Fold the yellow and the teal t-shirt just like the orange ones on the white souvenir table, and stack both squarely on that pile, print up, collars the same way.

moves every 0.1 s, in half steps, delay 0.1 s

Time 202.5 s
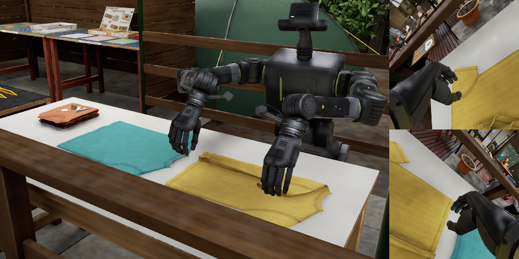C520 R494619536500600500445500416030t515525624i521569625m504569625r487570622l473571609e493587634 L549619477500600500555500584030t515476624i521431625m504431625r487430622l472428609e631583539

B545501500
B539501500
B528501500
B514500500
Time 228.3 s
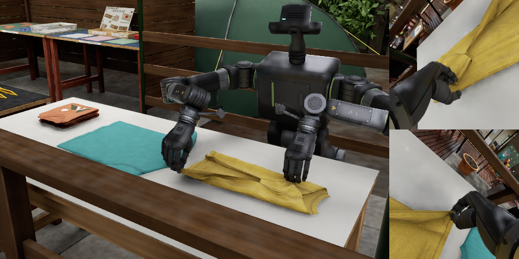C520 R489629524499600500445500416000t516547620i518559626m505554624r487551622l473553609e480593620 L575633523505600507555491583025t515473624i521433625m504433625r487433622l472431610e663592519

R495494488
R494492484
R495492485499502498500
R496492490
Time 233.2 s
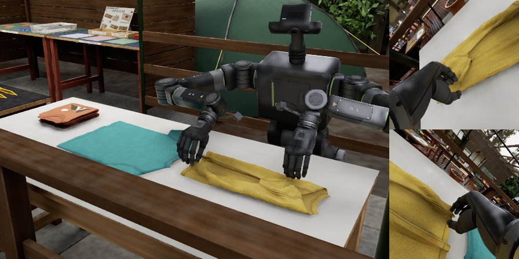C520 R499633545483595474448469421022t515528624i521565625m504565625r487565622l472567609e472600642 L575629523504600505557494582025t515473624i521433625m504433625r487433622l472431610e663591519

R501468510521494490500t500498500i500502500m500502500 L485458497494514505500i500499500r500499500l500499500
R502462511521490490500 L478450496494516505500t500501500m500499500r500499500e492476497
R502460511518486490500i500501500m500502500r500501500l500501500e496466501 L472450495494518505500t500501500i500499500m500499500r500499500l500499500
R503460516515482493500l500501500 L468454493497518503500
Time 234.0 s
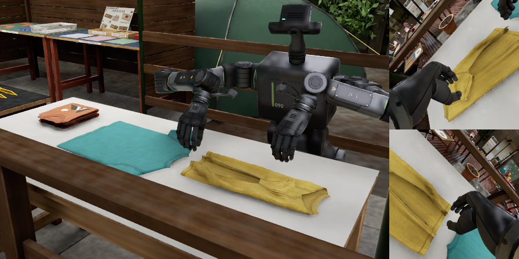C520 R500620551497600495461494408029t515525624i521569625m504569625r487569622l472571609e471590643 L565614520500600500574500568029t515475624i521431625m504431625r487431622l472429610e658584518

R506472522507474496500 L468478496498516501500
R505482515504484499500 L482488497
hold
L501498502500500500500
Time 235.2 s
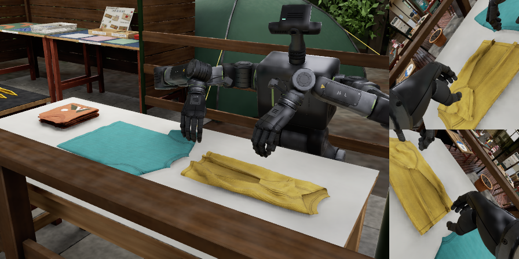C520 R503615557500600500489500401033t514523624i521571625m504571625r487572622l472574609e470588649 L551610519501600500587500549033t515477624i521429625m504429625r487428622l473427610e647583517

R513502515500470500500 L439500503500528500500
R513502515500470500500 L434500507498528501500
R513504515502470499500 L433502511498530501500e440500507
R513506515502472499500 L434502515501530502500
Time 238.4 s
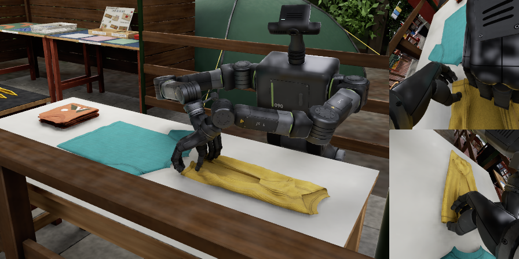C520 R513634563501600500559500419033t514523624i521571625m504571625r487572622l472574609e470599652 L495634537501600500597499477034t515477624i521429625m504429625r487428622l473427610e595596534

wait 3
L503498500
R503502500 L503502500
R503504500 L503504500
R504506502 L503506500
R504506502 L503504500
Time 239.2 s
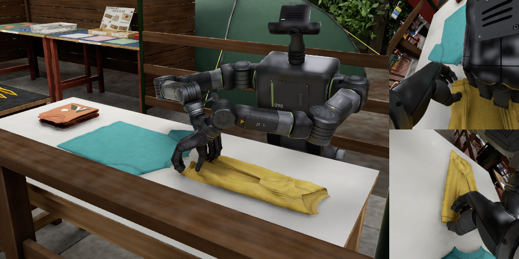C520 R513635563501600500559500419033t514523624i521571625m504571625r487572622l472574609e470599652 L496634537501600500597499477034t515477624i521429625m504429625r487428622l473427610e595596533

R501506502 L504506502
R501506502 L504506502
R501506502 L503506500
R503506500m500501501 L501504502
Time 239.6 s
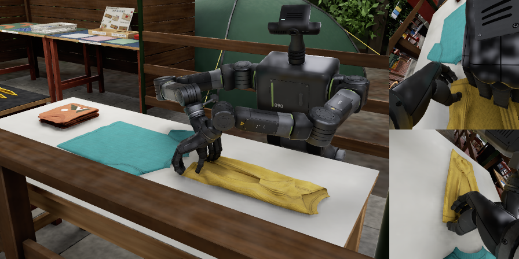C520 R513636563501600500559500419033t514523624i521571625m504571625r487572622l472574609e470600653 L496636537501600500597499477034t515477624i521429625m504429625r487428622l473427610e596597533

L501506502
Rt501499500 Li500499500
R501504502i500501500m499502501 L503506500
R501506502
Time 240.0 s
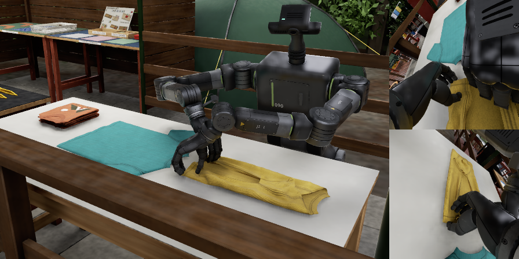C520 R513636563501600500559499419033t515522624i521571625m504570625r487572622l472574609e470600653 L496636537501600500597499477034t515478624i521429625m504429625r487428622l473427610e595597534

hold
Rt500501500m500501500r500497500l500497500 Lt501497500i500503500m500502500r500502500l500502500
R504504499t501514497i500494499m500497499r500494500l500494500 L506506498t501490498i499505499r500505500l500505500
R506504498t502526492i500487497m501494498 L509506495t502476493i499512497m500506498
R507504496t504536485i499481494m501490497 L510506494t504464487i499518495m500509497r500504500l500504500
R506504498t503527488i499483495m501491498r500497500l500497500 L512504495t504469487i500516495m500509497r500503500l500503500
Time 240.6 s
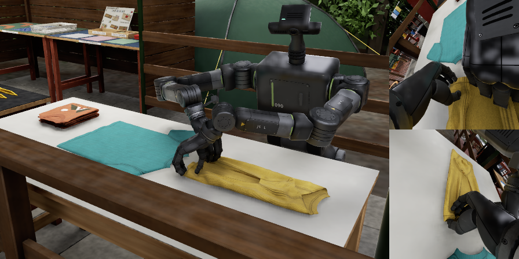C520 R514637563501600500559499419017t516534622i521566624m504567623r487567622l472569609e471601652 L496637536501600500597499477021t515469622i521434624m504432624r487432622l473431610e596597533

R507502499t502516493i499488496m500493499r500496500l500496500 L510500496t503481491i500512496m500508499r500504500l500504500
R509502498t502515493i500486496m500495500r500496500l500495500 L512502495t502483492i500514495m501507499r500505500l500505500
R510502496t502516492i500485495m500495499r500496500l500496500 L512504495t502483492i499515495m501508499
R509504498t503517491i500483494m500494499r500496500l500496500 L513506494t502482491i499517494m501508498r500504500l500504500
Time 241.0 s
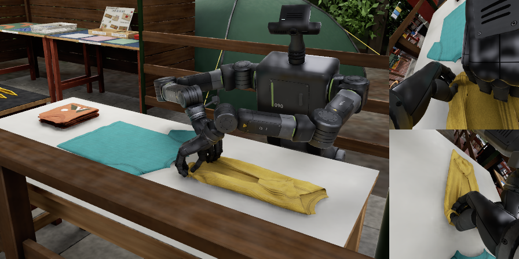C520 R514637562501600500559499419000t516547618i520561623m504559622r487563622l472565609e471601651 L498637536500600500597500477000t517454618i521439624m504438623r487437622l473435610e597598532

R509504498t502518491r500496500l501496500 L512506495500500500500t502481490i499518494m500509498r500503500l500503500
R509506498t502519490i499482494m500495499 L512506495i499519493m500510497r500503500l500503500
R510506496t502520490m500495499r500497500l500497500 L513508494t503480489r500503500
R509504498i499481493 L512508492t503479489m500510497l500502500
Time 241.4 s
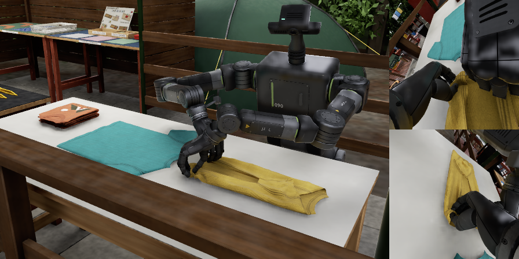C520 R515637561501600500559499419000t517547618i521560624m504556622r487558622l473560609e471601650 L499637535499600500597501477000t517454619i521439624m504439624r487441622l472440610e599599531

R506506498t503521489i500481493m500494499r500498500l500498500 L510508494i500519493
R504506499t503522488i500480492m500494498r500498500l500498500
Ri499479492m501493498r500498500 Lt503478488i500520492m501511496r500501500l500501500
R504506502501498502500t502523488r500498500l500498500 Li500521492l500501500
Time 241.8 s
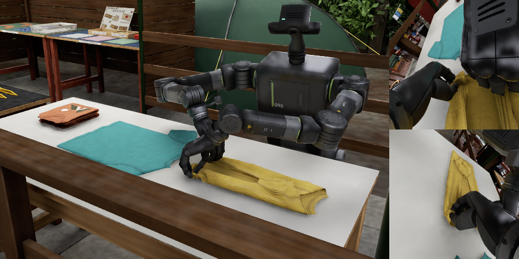C520 R516637561501600500559499419000t517547619i521560625m504554623r487556622l472557609e471601650 L500637534499600500597501477000t516454619i520439625m504439624r487443622l472441610e600599530

R503504500t503523487 Lr500501500
Rt504524487i502478491m500493497r500498499l500498500 Lr500501500l500501500
L504508499t503477487
Rt503525486 Lm500511496r500501500
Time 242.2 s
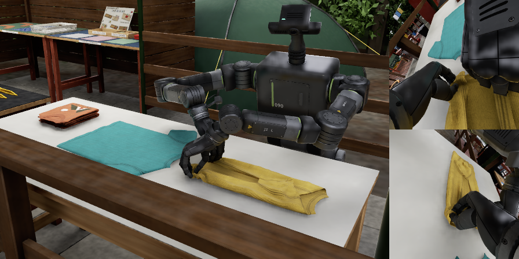C520 R516637561501600500560499420000t516547620i518560625m504554624r487554622l472555609e471601649 L500637534499600500597501477000t517454620i520439625m504440624r487444622l472442610e600599530

Ri498477491m501493497r500499500l500499500
Ll500501500
Rt502524486r500499500 Lt503476487m500511496
Rt502525486i497477490r500499500l500499500 Li500521491
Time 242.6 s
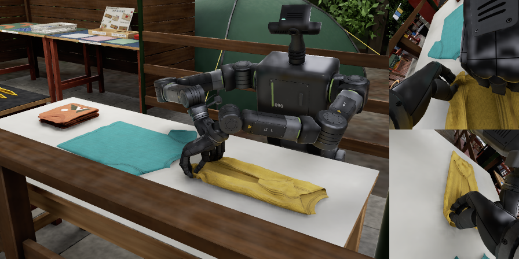C520 R516636561501600500560499420000t518548620i522560626m505553624r487552621l472554609e471601649 L500637534499600500597501477000t516454620i520439625m504440625r487445622l472443610e600599530

R503504503 L506506498
R504496502m500492496r500499500 L506498498m501512496r500501500
R507486499503500503500t501524486i491481492r500499500l501499500 L507488496
R510476496i490483492 L509478495500500500500t502475486l500501500
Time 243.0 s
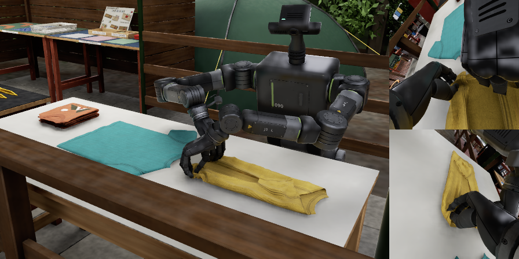C520 R516636561501600500560500420000t519549620i530555625m504553624r487551621l472553609e471601649 L500636534500600500597500477000t518454620i524440625m503440625r487446622l472444610e600598530

R512468495501500504500t502524485r500499500 L510468494501500502500i496522491r500501500
R513464494i492481492m501491496r500499500l500499500 L512464492m501512494
R516464494503500503500i496478490 L513462491503500503500t502474486
R516462491503500503500t504523486 L515460490i499523490m501513494r500501500l500501500
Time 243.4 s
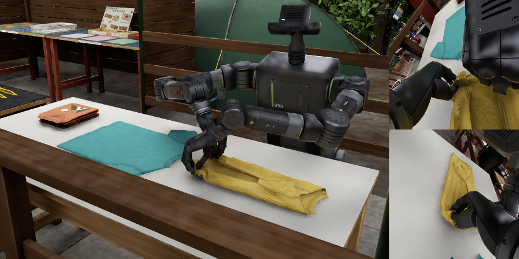C520 R518630559498600501560502420000t516551619i518559626m504554624r487550621l473552609e471598645 L502631532499600501597501477000t517454620i521440626m503441626r487447622l472445610e602596529

R519458489503500503500i502475489 L518458487503500503500t503474485
R522456486503500503500m500490495 L519456486
R527454485503500503500 L522454483503500503500t504474485
R531452481502500506500 L528452481503500503500
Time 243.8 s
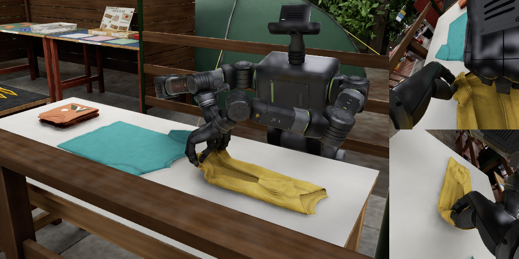C520 R521623557497600503560504420000t517551619i520560627m505553624r487550621l473551609e472595640 L505624530498600502597503477000t516454621i518439626m503441626r487448622l472446610e604594527

R533452480502500506500r500499500e515466453 L531452478504500505500e525480486
R537454479l500499500e516464454 L534454476504500505500
R537456479503500503500e519468455 L534456478502500506500
R537462479504500505500 L534462478
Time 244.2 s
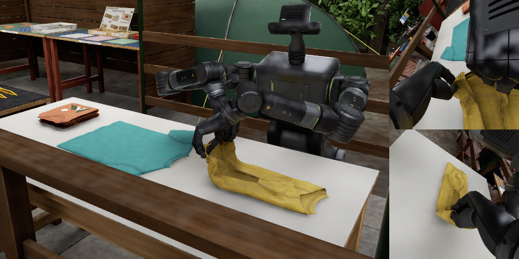C520 R527614553494600505559507420000t517551619i520560627m504551624r487549621l473551609e474588631 L510614525495600504597506477000t516454621i518439626m503441626r487448622l472446610e609590525

R536464477502500506500t503523486 L536464477503500503500
R536468477502500506500 L537468476504500505500
R536470477502500506500 L536470477504500505500
R535472480 L534472478504500505500
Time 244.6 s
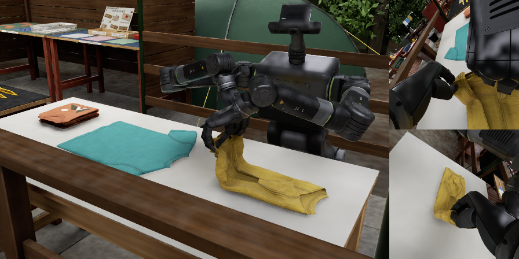C520 R534607549490599507559511420000t517551619i520560627m504551624r487549621l472551609e479582621 L517607521492599506597509477000t516454621i518439626m503441626r487448622l472446610e615588522

R533476480503500503500 L533474480503500503500
R530480482503500503500 L530478479501500504500
R527484485503500503500 L525482483501500504500
R516488491 L516490491
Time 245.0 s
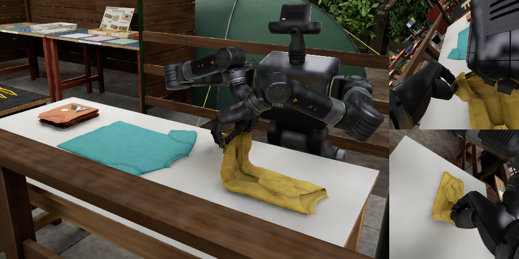C520 R540602544488599509559515420000t517551619i520560627m504551624r487549621l472551609e484578614 L523602516489599508597513477000t516454621i518439626m503441626r487448622l472446610e620587520

hold
hold
hold
hold
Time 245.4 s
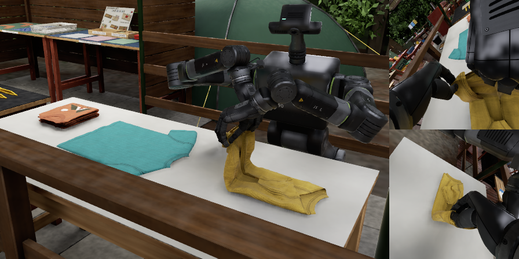C520 R542601543487599510559515420000t517551619i520560627m504551624r487549621l472551609e486577612 L525601515488599509596514477000t516454621i518439626m503441626r487448622l472446610e622588520

hold
hold
L500498503
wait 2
R503498500 L503498500
R513494494500500503500 L513494494501500502500
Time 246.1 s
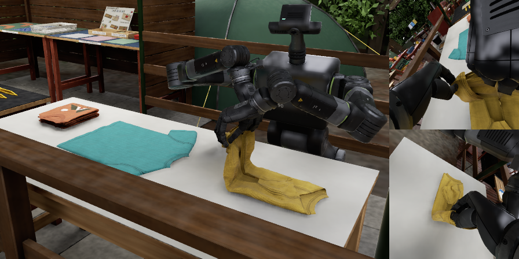C520 R542601543487599509559515421000t517551619i520560627m504551624r487549621l472551609e486577612 L524601515488599509596514477000t516454621i518439626m503441626r487448622l472446610e622588520

R524490485501500504500 L524490488503500503500
R533488480502500506500 L534488481502500506500
R536490477 L537490479502500506500
R539492474502500506500 L539492474502500506500
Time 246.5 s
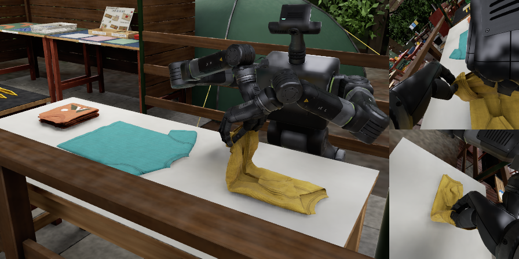C520 R546600540485598510558517421000t517551619i520560627m504551624r487549621l472551609e489575608 L528600512486599510596516478000t516454621i518439626m503441626r487448622l472446610e625588519

R542494472502500506500 L540492473505500506500
R545496469502500506500e547476462 L546494471505500506500
R548498469502500506500e551480461 L549498471504500507500e540510494
R549502468504500507500e557486459 L550504470504500507500e543512495
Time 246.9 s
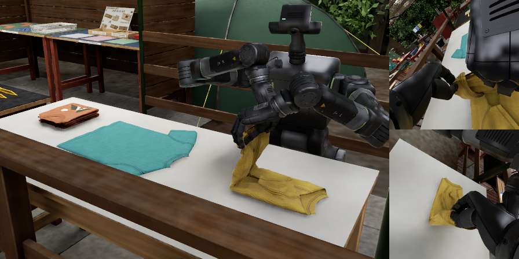C520 R554599534481597512558521421000t517552619i520560627m504551624r487549621l472551609e498571600 L536599506482597513595521478000t516454621i518439626m503441626r487448622l472446610e632591518

R551510467505500509500e561492458 L551510467504500507500
R552520466505500509500e564494461 L552520466507500508500
R554528464505500509500e568492462 L552526466505500509500
R553534467504500507500e564478473 L551532467505500509500
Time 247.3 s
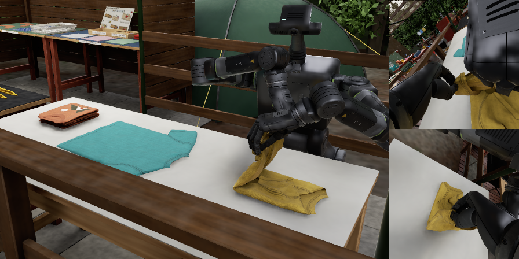C520 R565602526475595517556528422000t517552619i520560627m504551624r487549621l472551609e513568590 L548602499476596517594528479000t516454621i518439626m503441626r487448622l472446610e644595517

R549536468504500507500e567478474 L548538469505500506500
R543534471504500507500e565486478 L543536471505500506500
R542540475504500507500e563510475 L540540473505500506500
R537540476502500506500 L537540476504500507500
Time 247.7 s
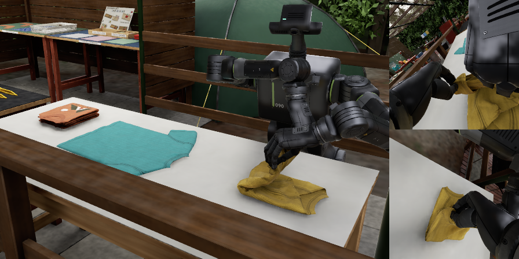C520 R574609520470593520555534423000t517552619i520560627m504551624r487549621l472551609e523565586 L556609493471594520592533480000t516454621i518439626m503441626r487448622l472446610e649600518

R537544479502500506500 L537544479502500506500
R531544481501500504500 L531544481502500506500
R528542484501500504500 L528542484
R522540486501500504500 L525542486503500503500
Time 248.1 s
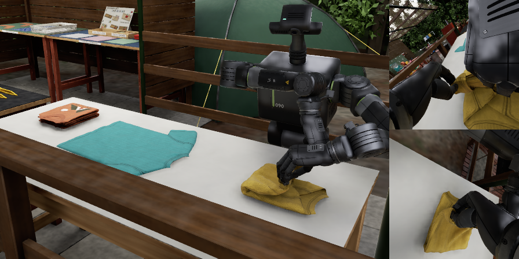C520 R581617514466592522553538424000t517552619i520560627m504551624r487549621l472551609e534569582 L563617487467592522591538481000t516454621i518439626m503441626r487448622l472446610e654606519

R518530490 L521536487503500503500
R510514496 L513522494
R501504502500500500500
hold
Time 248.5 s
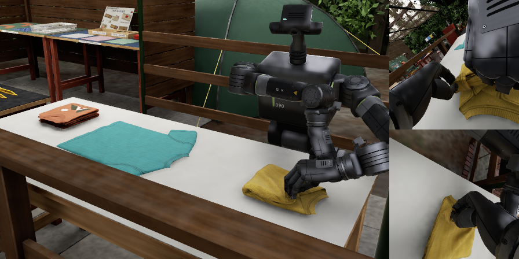C520 R585624512465591523552539424000t517552619i520560627m504551624r487549621l472551609e540573580 L567625484465591524590540482000t516454621i518439626m503441626r487448622l472446610e656609521

hold
hold
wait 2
L497496503
R498496504
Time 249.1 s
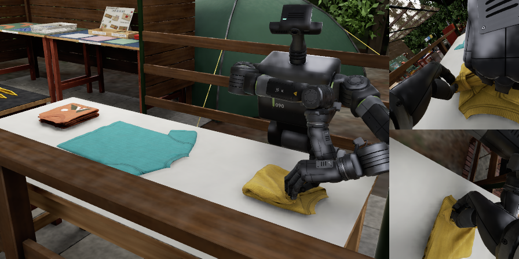C520 R585624512465591523552540424000t517552619i520560627m504551624r487549621l472551609e540573580 L567625484465591523590540482000t516454621i518439626m503441626r487448622l472446610e656609521

hold
hold
hold
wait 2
R501506502495500491500 L504504502
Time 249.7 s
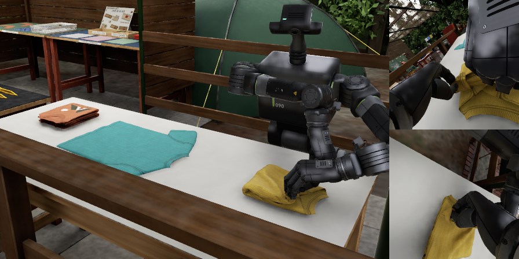C520 R585624512465591523552540424000t517552619i520560627m504551624r487549621l472551609e540573580 L567625484465591523590540482000t516454621i518439626m503441626r487448622l472446610e656609520

R503514500491500484500 L506512500498500501500
R503520500486500478500 L507520499
R504520499483500475500 L507520499
R504518499483500475500 L507518499
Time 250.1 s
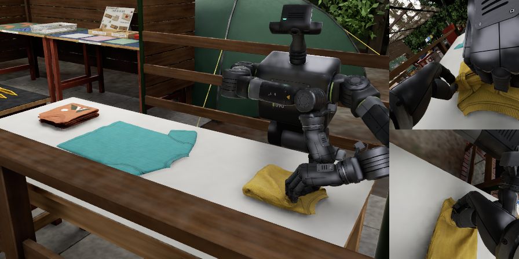C520 R586628511475595516556528422000t517552619i520560627m504551624r487549621l472551609e534576581 L568628484464591523590540482000t516454621i518439626m503441626r487448622l472446610e656610521

R503516500486500478500 L504514499499500498500
R501514502487500479500 L503510500
R500512500490502482500 L501508502497500497500
hold
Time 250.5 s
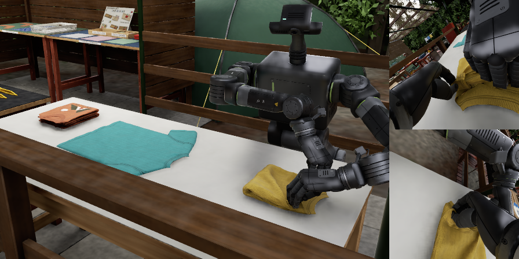C520 R587631510490599507559511420000t517552619i520560627m504551624r487549621l472551609e524582583 L569631483465591523590539481000t516454621i518439626m503441626r487448622l472446610e657612521

R500500503497500497500
hold
hold
hold
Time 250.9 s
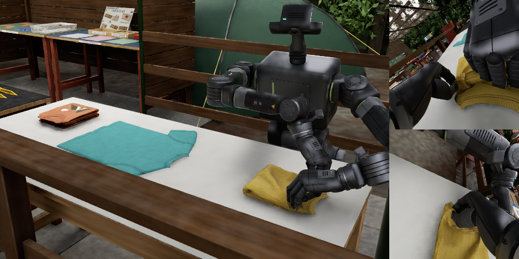C520 R587632510493600505559508420000t517552619i520560627m504551624r487549621l472551609e521584584 L569632483466591522590538481000t516454621i518439626m503441626r487448622l472446610e657612521

R498498501499500498500 L500496503499500496500
R500498500497500497500t502518490i500477490m501495497r500502500l500502500 L500496503496500493500t503479489i502520492m501511495r500499500l500499500
R500496500496500495500t500502499i501488495m501502500r500507501l500505500 L500496503492500488500t501495497i502511496m501505497r500495500l500495500
R501496502496500495500t498489504i502495498m500505501r500508500l500508500 L500496503490500485500t500509503i502503499m501500499r500493500l501494500
R503496500496500493500t498480505i502501499m500511502r500511500l499511500 L500494503490500482500t499515504i502498500m501497500r500492499l500494499
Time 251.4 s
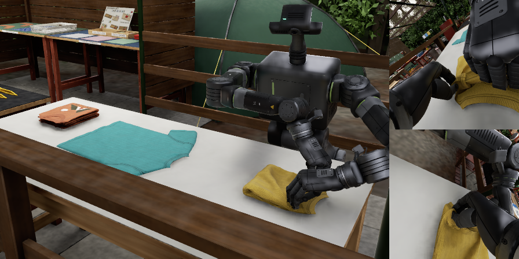C520 R587632510494600504559506420000t517552619i519561627m504551624r487551621l473552609e521584584 L570632483470593520592534480000t516454621i519439626m503441626r487446622l472444610e657611521

R503498500496500493500t497481506i500497499m500507502r500505500l500506500 L501494502490500482500t499514503i502498500m500498499r500495500l500495500
R503498500493500492500t498482503i500504500m500508501r500507500l500507500 L503494500488500484500t499512502i502494501m500495500r500494500l500493500
R504496499493500492500t500495501i500502500m500502500r500502500l500503500 L504496499487500482500t500503500i501499500m500498500r500498500l500496500e495476494
R506496500496500493500t500497500i500505500m500504500r500504500l500505500 L504494499488500484500t500502500i500497500m500496500r500496500l500495500
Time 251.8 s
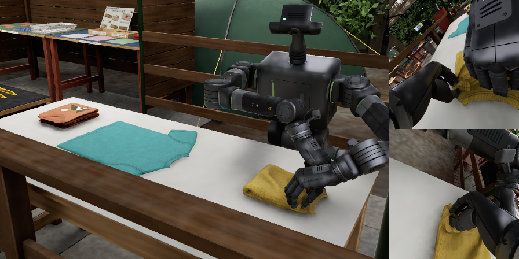C520 R588632509499600501560501420013t515532625i521559625m504561626r487560622l472562609e519586584 L570632482481597513595521478016t515470625i521438625m504438625r487438622l472437609e656607520

R504496499498500494500 L504494499490500485500m500498500
R501498502497500497500m500502500 Ll500498500
Rt500500499
hold
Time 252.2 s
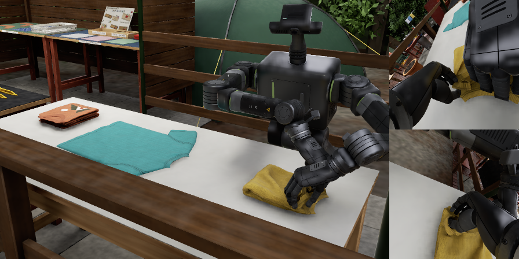C520 R589632508503600498560497420020t515529625i521564625m504564626r487564622l472567609e518587585 L572631482491599506597510477021t515471624i521435625m504435625r487434622l472432609e655603519

hold
hold
R503496500 L504496502496500495500
R507496499 L507496499494500490500
R510494496 L509494498492500488500
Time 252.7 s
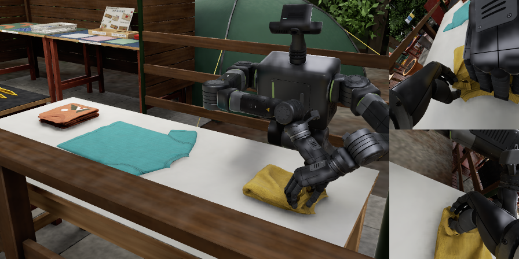C520 R589632508503600498559497420020t515530624i521564625m504564626r487564622l472567609e518587585 L572632481492600505597509477021t515471624i521435625m504435625r487434622l472432609e655603519

R510494496 L510494496492500488500
R512494495 L512492495495502491500
R515492495 L513492494496502495500
R515490493 L515492493
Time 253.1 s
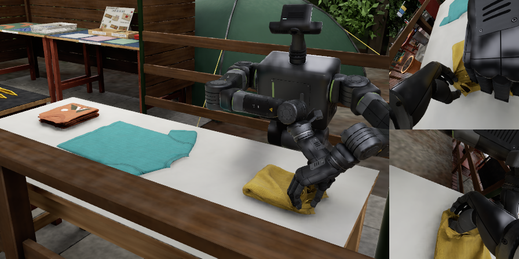C520 R591631507503600498560497420020t515530624i521564625m504564626r487564622l472567609e521587584 L574631480500600501597501477021t515471624i521435625m504435625r487434622l472432609e655601519

R515488493t500499501r500501500 L518490493499502498500t500501500i500499500m500499500
R513484494 L516484494
R510480496t500498500i500502500m500502500r500502500l500502500 L513480494500504500500i500499500m500499500r500499500l500499500
R508476501501502502500 L512474495500504500500t500501500
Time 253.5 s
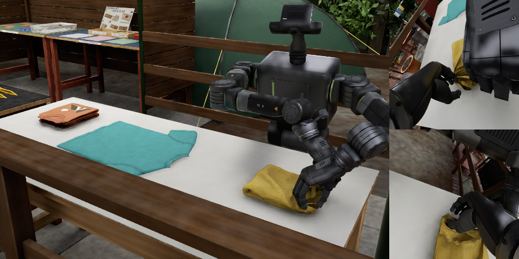C520 R594629505503600498560497420021t515529625i521564625m504564626r487565622l472567609e524586582 L578629478501600500597499475023t515472624i521434625m504434625r487434622l472432609e655600518

R508472503501506502500 L509472498500506500500t500502500i500498500m500498500r500498500l500498500
R502466506501508502500t500498500i500502500m500502500r500502500l500502500 L504468499500506500500
R496462511501510502500t500498500i500502500m500502500r500503500l500502500 L500464503500508500500t500502500i500498500m500498500r500498500l500498500
R487460522501512502500 L497460505500512500500
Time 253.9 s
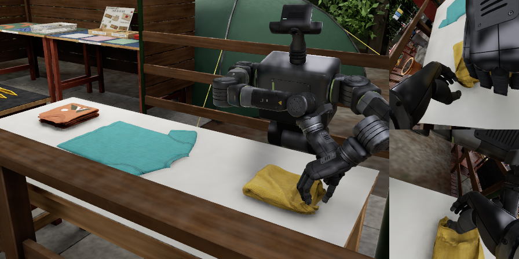C520 R596624505502600499557498418024t515527624i521567625m504567626r487567622l472569609e526583582 L580624477500600500596500472026t515473624i521433625m504433625r487432622l472430609e654597518

R478458532501514502500t500498500i500502500m500502500l500502500e474462512 L494458511500514500500t500502500i500499500m500499500r500498500l500498500
R473458539500516503500 L492458512500514500500i500499500m500499500
R475462538500516503500e470456518 L492462512500512500500
R483476526501510502500e484470512 L497474508500508500500
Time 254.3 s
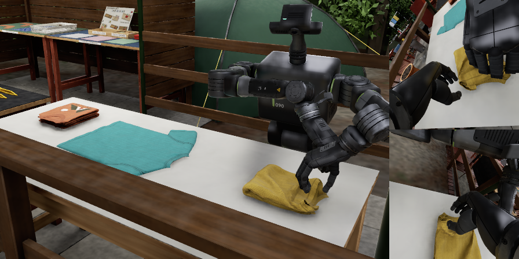C520 R592616510501600499549499413029t515525624i521569625m504569626r487569622l472571609e521575584 L578617478500600500593500463029t515475624i521431625m504431625r487430622l472429609e650594517

L497488505
hold
hold
hold
